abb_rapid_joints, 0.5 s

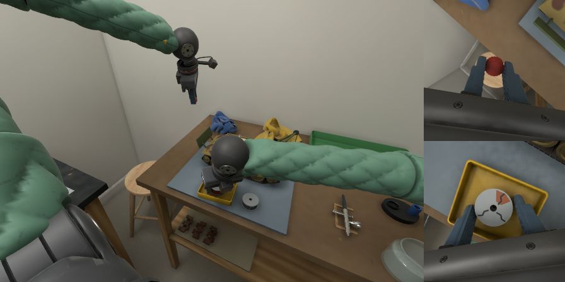R joints 87 2 -90 121 -114 82 66, 460 297 31, 22 30 -93, 81 -59 0, 55. L joints -1 128 -2 121 -77 58 158, 628 545 222, 30 17 -94, -76 -55 -34, 25. Torso joints 483. Camera 129 61 481, 65 51 -56, 62 -79 0
T_ROB_R: MoveAbsJ [86.6,2.4,-90.5,120.7,-113.6,81.8,65.9], vmax, fine, tool0;
T_ROB_R: g_MoveTo 55.2;
T_ROB_L: MoveAbsJ [-0.8,127.9,-2.4,120.8,-76.7,58.1,158.4], vmax, fine, tool0;
T_ROB_L: g_MoveTo 24.7;
Set_torso [482.6];

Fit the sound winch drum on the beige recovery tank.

T_ROB_R: MoveAbsJ [88.7,2.9,-87.4,121.3,-110.2,83.7,66.3], vmax, fine, tool0;
T_ROB_R: g_MoveTo 68.2;
T_ROB_L: g_MoveTo 0.0;
